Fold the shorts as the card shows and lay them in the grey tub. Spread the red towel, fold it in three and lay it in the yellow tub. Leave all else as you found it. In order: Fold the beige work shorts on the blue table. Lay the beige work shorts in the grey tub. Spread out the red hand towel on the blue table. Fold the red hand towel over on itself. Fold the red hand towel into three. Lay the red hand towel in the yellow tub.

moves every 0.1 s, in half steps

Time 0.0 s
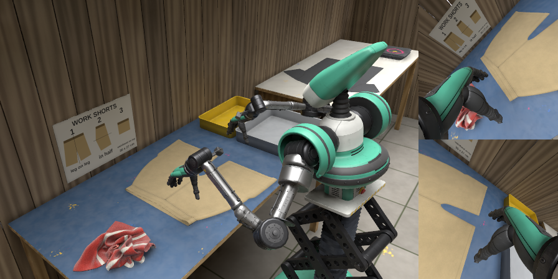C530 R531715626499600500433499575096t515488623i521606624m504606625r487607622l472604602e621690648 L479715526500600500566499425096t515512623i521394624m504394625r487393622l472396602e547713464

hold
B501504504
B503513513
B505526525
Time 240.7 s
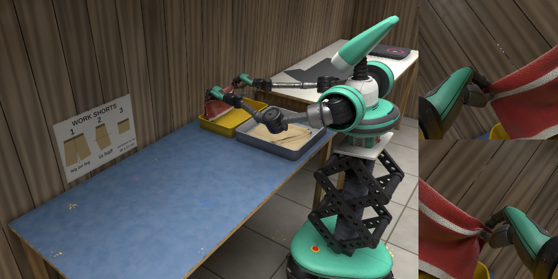C530 R537717790435562544449422535003t519540622i520560627m509556628r487550623l473549609e663699740 L500717744442562553546578459002t517460624i522443627m503443627r486451622l473450609e576699632

R488504513509500513500 L487506511509498513500
R489510512509500513500 L487512511511498513500
R490522508508500510500 L493520511510500509500
R490522506506500508500 L494520507507502506500
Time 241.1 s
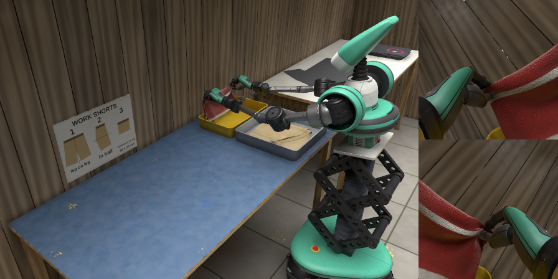C530 R534719793430554547455416530003t519540622i520560627m509556628r487550623l473549609e657701734 L498719747437554556540584464002t517459623i522442627m503443627r486451622l473450609e581700640

R493516504503500505500t501533482 L495516505503500505500
R498512501 L496510501
L500504500
L500500500502500501500
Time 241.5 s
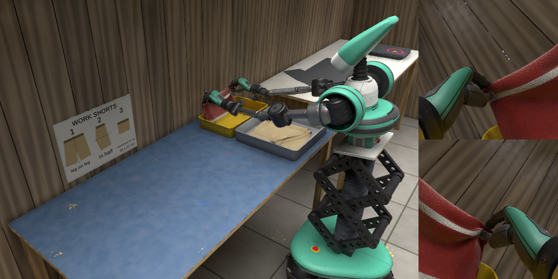C530 R533722793429552548457415529002t519541622i520560627m509556628r487550623l473549609e653699731 L497722748436552557538586465002t517459623i522442627m503442627r486451622l473450609e583697645

R500498500
hold
R500498500501500502500
hold
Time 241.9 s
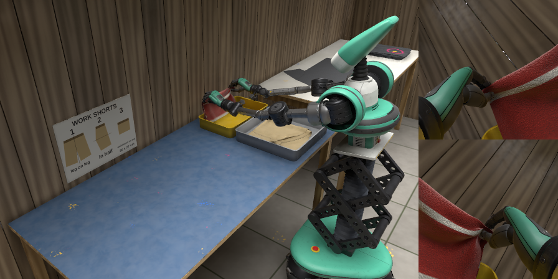C530 R533722793429551548457414529002t519541622i520560627m509556628r487550623l473549609e653699730 L497722748436551557538586466002t517459623i522442627m503442627r486451622l473450609e584697646

hold
hold
hold
R501500498
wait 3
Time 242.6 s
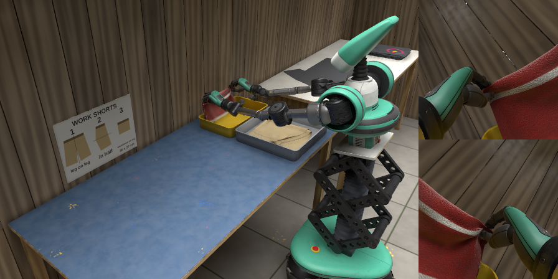C530 R533722793429551548458414528002t519541622i520560627m509556628r487550623l473549609e653699730 L497722748436551557538586466002t517459623i522442627m503442627r486451622l473450609e584697646

hold
hold
hold
R503502497499500498500 L502502499498500499500
R505506495497502497500 L505508497497500497500
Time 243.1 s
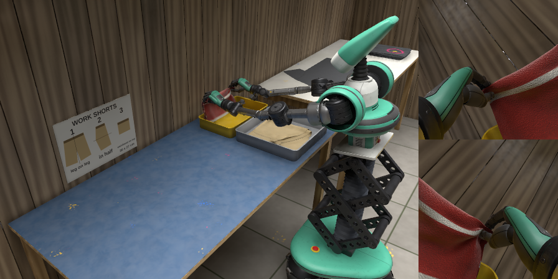C530 R533723793429552548457415529002t519541622i520560627m509556628r487550623l473549609e653699731 L497723748436552557539585465002t517459623i522442627m503442627r486451622l473450609e584697645

R508508494497502497500 L510512494497502497500
R510508492497500495500 L511508490497502497500
R513506489496500493500 L514506487495500495500
R518500486495500495500e533534507 L516502486495500495500e494534461
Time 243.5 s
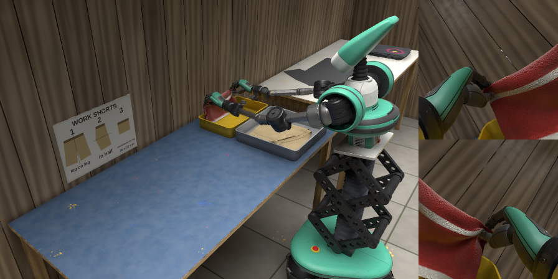C530 R535725792432557547453418532003t519540622i520560627m509556628r487550623l473549609e658704733 L499725746438556555541583462002t517459623i522442627m503443627r486451622l473450609e581702639

R521498485497500495500e533532507 L519500484495500495500
R523498485497500495500e534524511 L519500482495500495500
R521500483497500495500e533516517 L521502483495500495500
R519502482496500493500e532510519 L519502484495500495500
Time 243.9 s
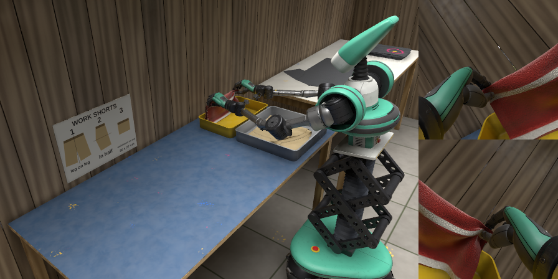C530 R540725788434560545450420534003t519540622i520560627m509556628r487550623l473549609e665709735 L503725742441560553545580460002t517460624i522442627m503443627r486451622l473450609e580708631

R519504482496500493500e528504518 L521504485493500494500
R519504484496498493500e526500517 L521504485493500494500
R519504484496498493500 L519504484495500495500
R519506484495500495500 L518506486495500495500
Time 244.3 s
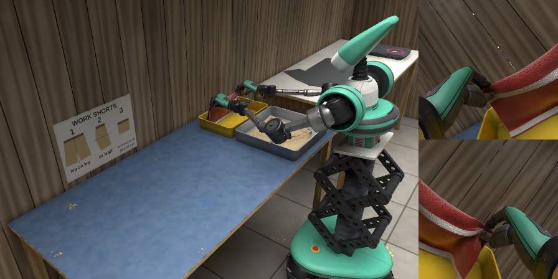C530 R544727785438566542446425537003t519540623i520560627m509556628r487550623l473549609e671710739 L508727739444565551548576456002t517460624i522443627m503443627r486451622l473450609e577709625

R516506488495500495500 L516504488495500495500
R513504489495500495500 L513504489495500495500
R511502490497500495500 L511504490
R511504490 L510502492497502497500
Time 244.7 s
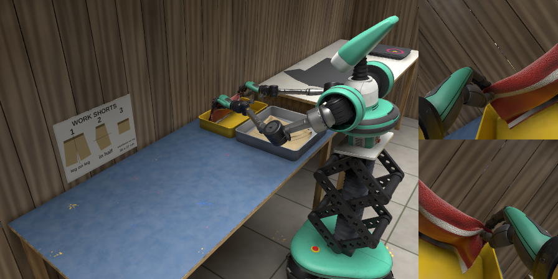C530 R547728782440569541443428539003t519540623i520560626m509556628r487550623l473549609e675709741 L511728737446569548551573454002t517460624i522443627m503443627r486451622l473450609e576710621

R507502496499500498500
hold
hold
hold
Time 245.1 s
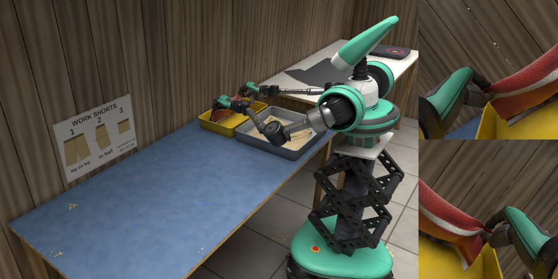C530 R548728782441570540442429539003t519540623i520560626m509556628r487549623l473549609e676709742 L511728736447570548551572453002t517460624i522443627m503443626r486451622l473450609e576709620

hold
hold
R500496500
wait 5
R503500497 L505500497498498499500
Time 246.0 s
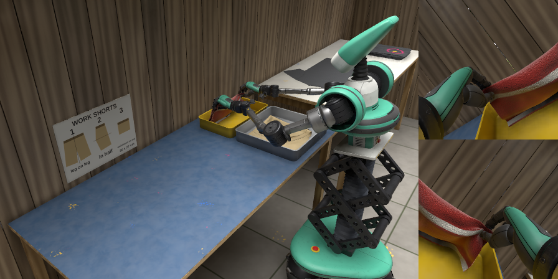C530 R548728782441570540442429539003t519540623i520560626m509556628r487549623l473549609e675709742 L511728736447570548551572453002t517460624i522443627m503443626r486451622l473450609e576709620

R508502494499500498500 L508502494499498498500
R510504492497500495500 L511504490497500495500
R513504491495500495500 L511504488495500495500
R514506487495500495500 L514506487495500495500
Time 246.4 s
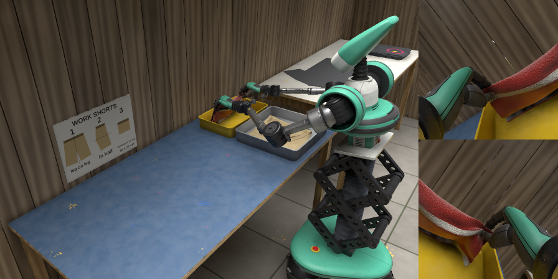C530 R550729780443572539440431541003t519540623i520560626m509556628r487549622l473549609e677709743 L513729735449572546553569452002t517460624i522443627m503443626r486451622l473450609e575709618

R516508488495500495500 L514508487495500495500
R516508486496500493500 L516508488494500492500
R518508486496500493500 L516508486494498492500
R518508486494500492500 L519508484494500492500
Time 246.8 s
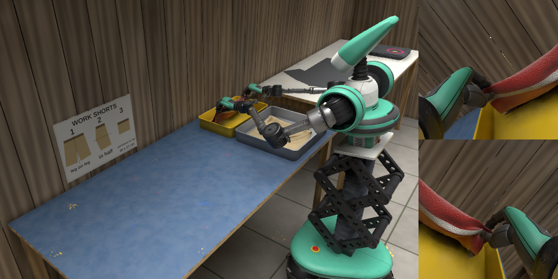C530 R553731777446576536437435543003t519539623i520560626m509556628r487549622l473549609e681708745 L517731732452576543557564449002t517460624i522443627m503443626r486451622l473450609e574709615

R518510486492500490500 L521510485492500492500
R517508484492500490500 L518508486492500492500
R519510484494500490500 L518508486492500492500
R518510486494500490500 L516510486492500492500
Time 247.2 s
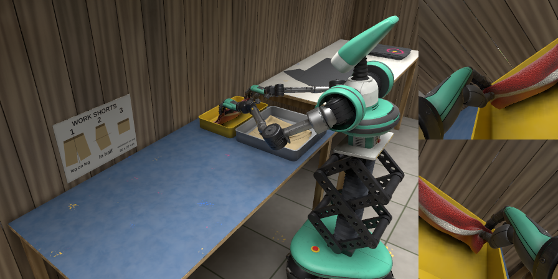C530 R557734774452582533433442546003t519539623i520559626m509555628r487549622l473549609e683707746 L521734728457582539561558446002t517460624i522443627m503443626r487451622l473450609e573709612

R518508486494500492500t502535481 L516510486492500492500
R518506486494500492500 L516508486494500492500
R516506486494500492500e510490509 L518506488494500492500
R514504487496500493500 L516504488493500494500
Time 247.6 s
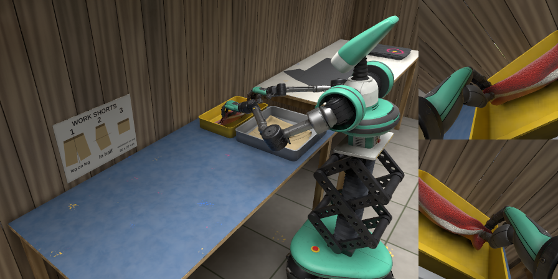C530 R561736771457586529429448548003t519539623i520559626m509555628r487549622l473549609e686706748 L525736725462586534564551443002t517461624i522443627m503444626r487451622l473450609e573709610

R513504491498500493500 L513502489495500497500
R511502490497500495500 L511502490497500495500
R510502492497500497500 L508502494
L505500497
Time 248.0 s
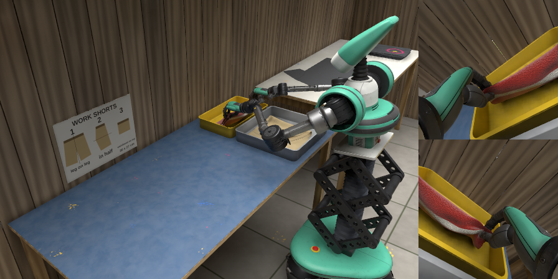C530 R564737769460588527427452549003t519539623i520559626m509555628r488549622l473549609e687706749 L527737723464588532565548442002t517461624i522443627m503444626r487451622l473450609e572709608

L502500499
hold
hold
hold
R501490498 L500490500498500499500
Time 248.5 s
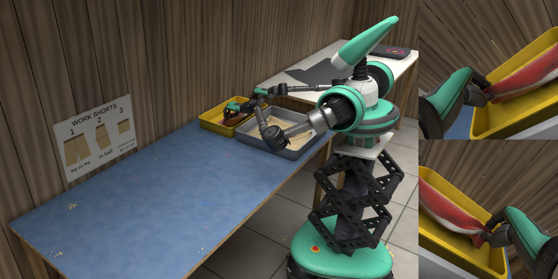C530 R564737769460588527427452549003t519539623i520559626m509555628r488549622l473549609e687705749 L528737723464588532565548442002t517461624i522443627m503444626r487451622l473450609e572709608

R501480498499500498500 L500480500
R500474500 L502474501497500497500
R502472501497500497500 L501472498
R502468501497500495500 L501466498497500497500
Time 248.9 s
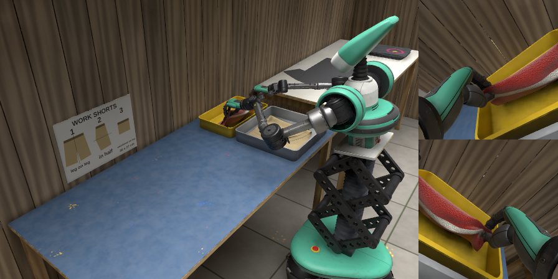C530 R564732769462589526427454550003t519539623i520559626m509555628r488549622l473549609e687703750 L528732723466589531566546441002t517461624i522443627m503444626r487451622l473450609e571707609

R500462500497500495500 L500462500497500495500
R501460498497500495500 L500460500495500495500
R501458496495500495500 L502460499495500495500
R502456499496500493500e492472508 L502456499495500495500e488472505
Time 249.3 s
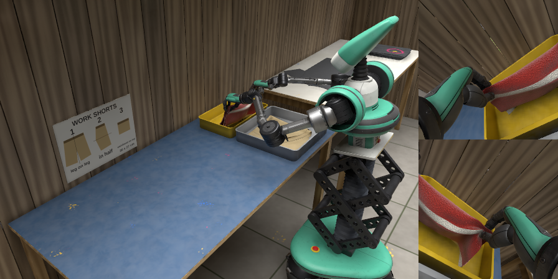C530 R564724768465591524425458551003t519539623i520559626m509555627r488549622l473549609e686699751 L528724723469591528568542439002t517461624i522444627m503444626r487451622l473450609e570703610

R502454499496500493500e492470508 L502454499493502494500
R503452497496500493500e492472508 L503452497493500494500
R503452495496500493500 L505452495494500492500
R506452493494500492500 L508450494494500492500
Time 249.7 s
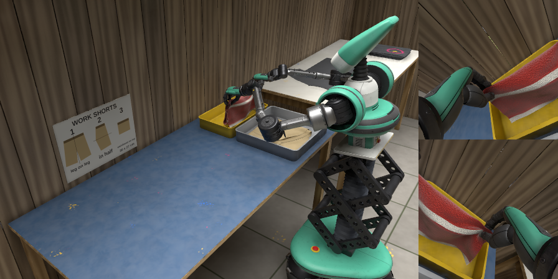C530 R565714768470593521423463552003t519538623i520558626m509555627r488549622l473549609e683693753 L529714722473593524569536437002t517461624i522444627m503444626r487451622l473450609e567697612

R508450494494500492500 L508448494493500494500t504461478r501501500
R510450492496500493500 L510450492493500494500
R513450491494500492500 L513452491494500492500
R516454488494500490500 L516454488492500490500
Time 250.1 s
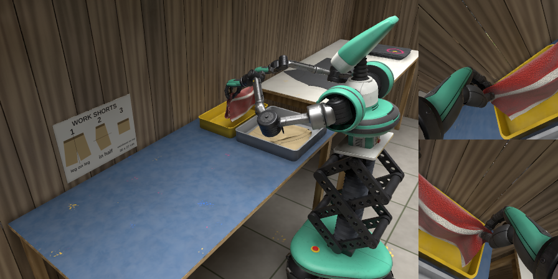C530 R568704766475595517421470554003t519538623i520558626m509555627r488549622l473549609e681689753 L531704720478595520571530436002t517461624i522444627m503444626r487451622l473450609e566692614

R518456486494500490500 L518458486492500492500
R521464483492500490500 L521462483492500492500
R526468480492500490500 L526468480492500490500
R526474478494500490500 L528474479492500492500
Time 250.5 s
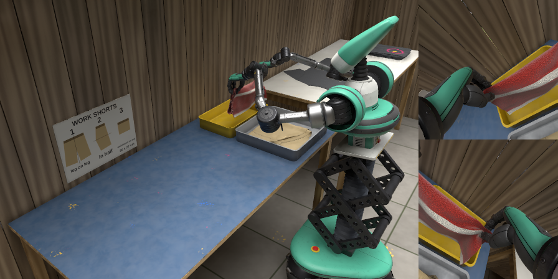C530 R572696762482598512419479555003t519538624i520558626m509554627r488549622l473549609e681684754 L536696717484598514572521434002t517461624i522444626m503444625r487451622l473450609e565688615

R526478478494500490500e507482504 L527480476492500492500
R526484478494500492500 L526482478494500492500
R526486480496500493500 L526486480493500494500
R524492479496500493500 L524492481493500494500
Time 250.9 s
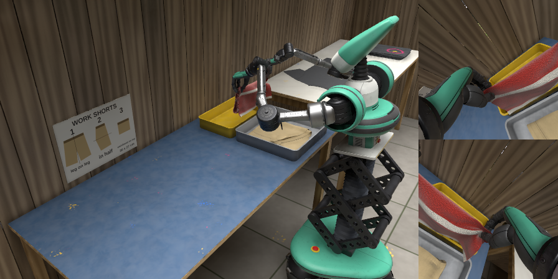C530 R578692757488599509418485555003t519538624i520558626m508554627r488549622l473549609e682682755 L542692712489599509573514433002t517462624i522444626m503445625r487451622l473450609e565686614

R523494483495500495500 L521494483495500495500
R519498484497500495500 L519496484497500495500
R516498488497500495500 L516498488497500497500e496494491
L510498492
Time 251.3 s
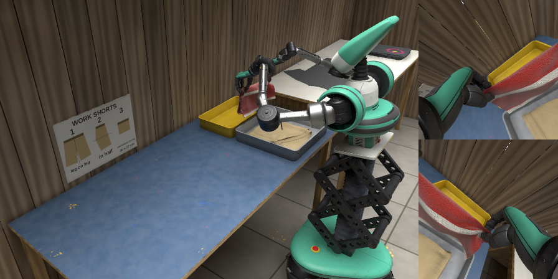C530 R583692754492599506417490555003t519537624i520558626m508554627r488549622l473549609e684681755 L546692708492599507574510433002t517462624i522444626m503445625r487451622l473450609e564685613

R502498499
hold
hold
hold
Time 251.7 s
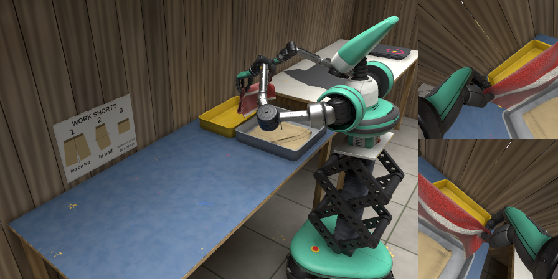C530 R583692754492600506417490555003t519537624i520558625m508554627r488549622l473549609e684681755 L546691708492600506574510433002t517462624i522444626m503445625r487451622l473450609e564685613

hold
hold
L500500500
hold
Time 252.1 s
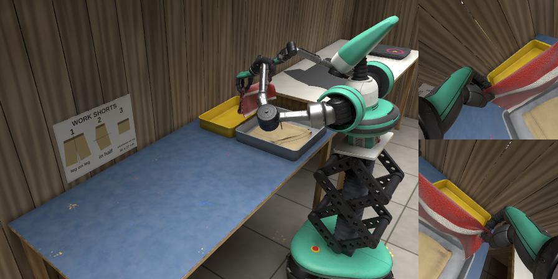C530 R583692754492600506417490555003t519537624i520558625m508554627r488549622l473549609e683681755 L546691708492600506574510433002t517462624i522444626m503445625r487451622l473450609e564685613

hold
hold
hold
hold
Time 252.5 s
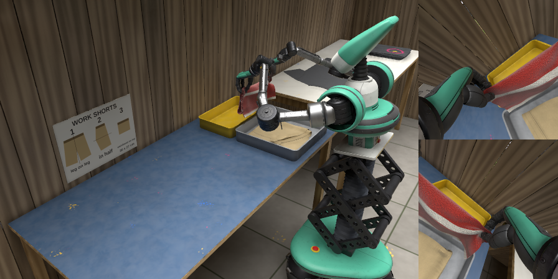C530 R583692754492600506417490555003t519537624i520558625m508554627r488549622l473549609e683681755 L546692708492600506574510433002t517462624i522444626m503445625r487451622l473450609e564685613

hold
hold
hold
hold
hold
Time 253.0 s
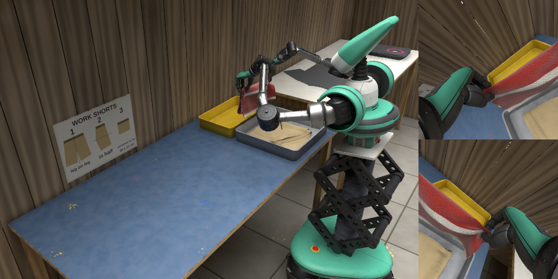C530 R583692754492600506417490555003t519537624i520558625m508554627r488549622l473549609e683681755 L546692708492600506574510433002t517462624i522444626m503445625r487451622l473450609e564685613

hold
hold
hold
hold
hold
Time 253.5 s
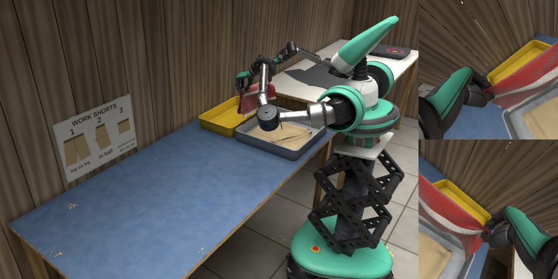C530 R583692754492600506417490555003t519537624i520558625m508554627r488549622l473549609e683681755 L546692708492600506574510433002t517462624i522444626m503445625r487451622l473450609e564685613

R497498503 L495498503501500498500
R492498508 L490498508
R484498512498502499500 L484498512
R482498514 L482498514498500499500
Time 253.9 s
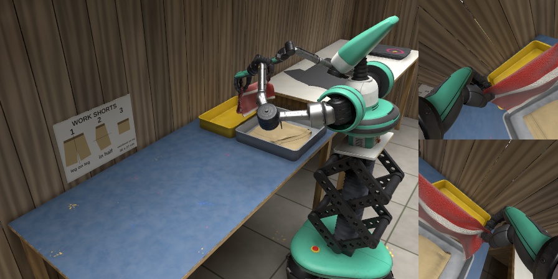C530 R580691756492600505418491556003t519537624i520557625m508554627r488549622l473549609e682681755 L544691710493600506574509433002t517462624i522444626m503445625r487451622l473450609e564685614

R479498517499500498500 L479498515499500498500
R478498519 L479498517499500498500
R476498519 L476498519
R476498519498500499500 L476498521499500498500
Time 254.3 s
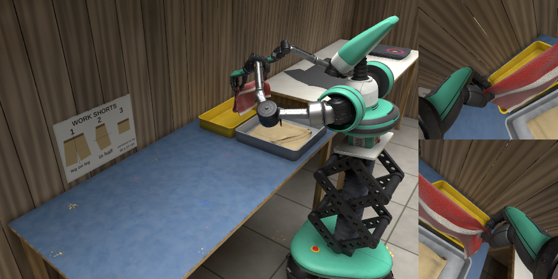C530 R576691760494600504417492556003t519537624i520557625m508554627r488549622l473549609e678680753 L539691714495600505574507433002t517462624i522445626m503445625r487451622l473450609e565683618

R476498521 L476498519
R476496519499502498500 L478498519
R479496517 L479498517498498499500
R482498514 L482496514
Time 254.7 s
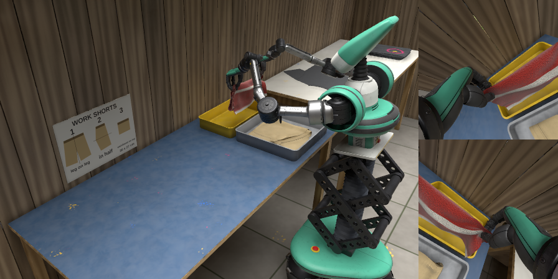C530 R571691763495600503418494556003t519537624i520557625m508554627r488549622l473549609e672678751 L534691718496600503574505433002t517462624i522445626m503445625r487451622l473450609e566681623

R486500513500500500500 L485498510501500498500
R489498512 L487498509
R493498504500500500500 L493498504500500500500
R498498499 L498498501
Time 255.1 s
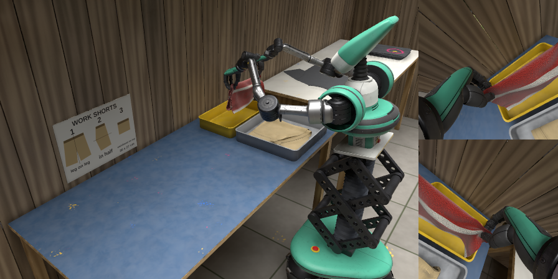C530 R568691765495600503417495556003t519537624i520557625m508554627r488549622l473549609e670678750 L532691720497600504574505433002t517462624i522445626m503445625r487451622l473450609e567680626

hold
R502498501
hold
hold
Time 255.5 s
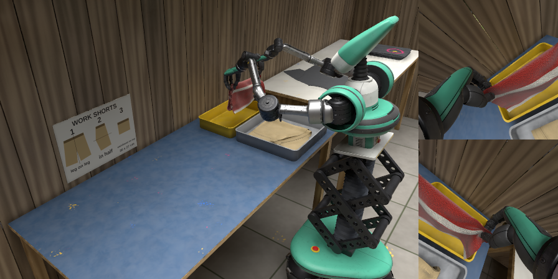C530 R569691765495600503418494556003t519537624i520557625m508554627r488549622l473549609e670678750 L532691720497600504574505433002t517462624i522445626m503445625r487451622l473450609e567680626

hold
hold
R500502500 L501502498
R500514500e494520500 L500514500e500522506
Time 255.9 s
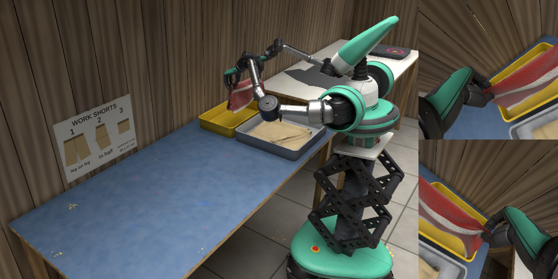C530 R568691765495600503418494556003t519537624i520557625m508554627r488549622l473549609e670678750 L532691720496600504574505433002t517462624i522445626m503445625r487451622l473450609e567680626

R499530502499500498500e487548501 L499530502e500548515
R498546501e483570502 L499548502499500498500e497568518
R497554503e485580502 L497554503e496576515
R498554501e487578503 L498554501e494574513
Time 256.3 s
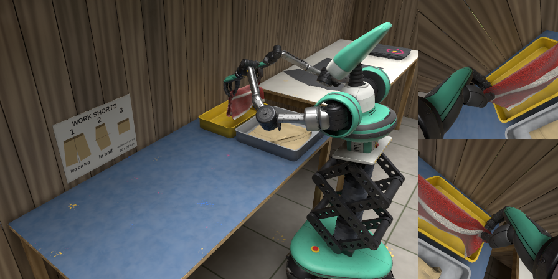C530 R568703766496600502417496556003t519537624i520557625m508554627r488549622l473549609e667691750 L531703720498600503575504433002t517462624i522445626m503445625r487451622l473450609e567693628

R500544500e486568505 L500546500e493566513
R501540498e486564507 L502542499e493562513
R502540499e488562507 L502540499498500499500e493562513
R501540498e486562507 L500538500e492560514
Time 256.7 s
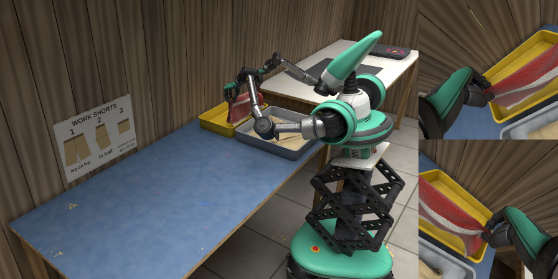C530 R568712766496600502417496556003t519537624i520557625m508554627r488549622l473549609e665706752 L531712720498600503574504433002t517462624i522445626m503445625r487451622l473450609e565708631

R500538500e484562506 L500538500e490560514
R501536498e484562506 L502538499e490562514
R502534499e482562506 L502536499e492562514
R502532499e480562505 L502530499e493560519
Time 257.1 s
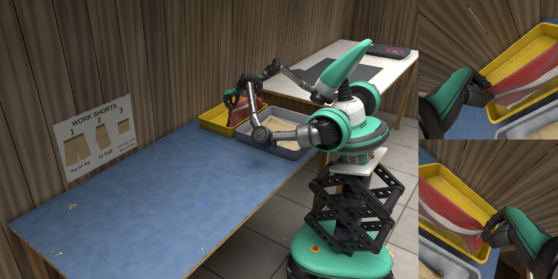C530 R568721765496600502417496556003t519537624i520557625m508554627r488549622l473549609e661720753 L531721720498600503575504433002t517462624i522445626m503445625r487451622l473450609e563721634

R502522499e476558504 L502520499e492556523
R502506499502500501500e477542502 L502506499501500502500e494540521
R502494499e488518499 L502496499e499518512
hold
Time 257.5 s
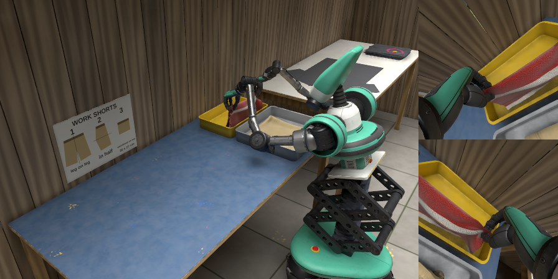C530 R568722766496600503417495556003t519537624i520557625m508554627r488549622l473549609e657729754 L531722720496600504574505433002t517462624i522445626m503445625r487451622l473450609e562730638

R503498497 L503498497
hold
hold
hold
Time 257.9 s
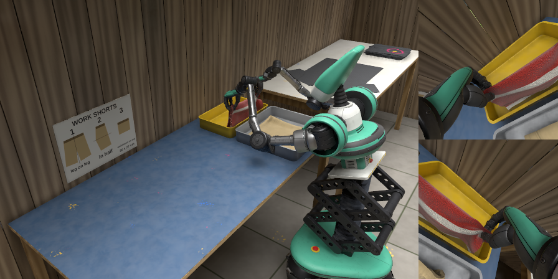C530 R569722765496600503417495556003t519537624i520557625m508554627r488549622l473549609e657728753 L532722720496600504574505433002t517462624i522445626m503445625r487451622l473450609e562730638

hold
hold
hold
hold
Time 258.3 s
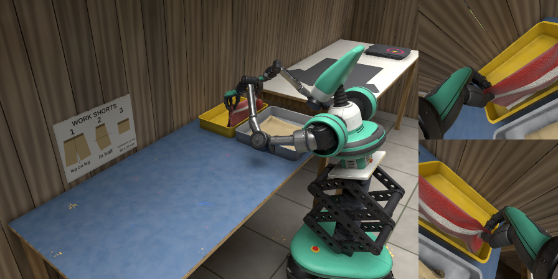C530 R569722765496600503417495556003t519537624i520557625m508554627r488549622l473549609e657728753 L532722720496600504574505433002t517462624i522445626m503445625r487451622l473450609e562730638

hold
hold
hold
hold
